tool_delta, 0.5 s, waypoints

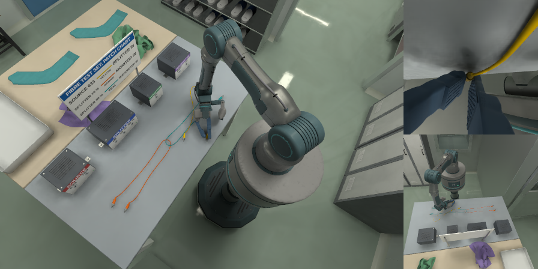R 114 1058 427, 13 49 -86, 98 -18 4, 10. Base. Camera 1082, 7 92 38, 100 -8 0

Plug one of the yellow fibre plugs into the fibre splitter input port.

R439453480532495515497
